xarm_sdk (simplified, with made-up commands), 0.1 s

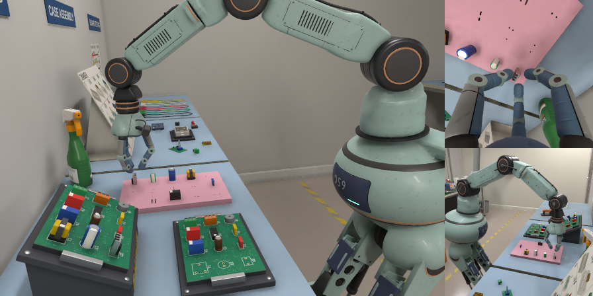R 589 -225 75, 1 0 -100, 100 -8 1, 22, tips 0 -19 146, 16 9 146, -17 9 146. Base. Camera 587 687 400, -25 -92 -31, -96 27 -3
arm.set_servo_cartesian([588.7, -224.5, 74.6, 179.6, -0.3, 85.2])
arm.set_gripper_position(132)
arm.move_thumb(0.0, -18.9, 146.4)
arm.move_index(16.4, 9.5, 146.4)
arm.move_middle(-16.7, 9.4, 146.4)
base.move(0.0, 0.0, 0.0)

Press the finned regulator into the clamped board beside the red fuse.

arm.set_servo_cartesian([594.4, -239.2, 65.2, 179.7, 0.3, 85.2])
arm.set_gripper_position(131)
arm.move_thumb(0.0, -18.5, 146.2)
arm.move_index(15.9, 9.9, 146.5)
arm.move_middle(-16.8, 9.2, 146.7)
base.move(0.0, -0.1, 0.0)
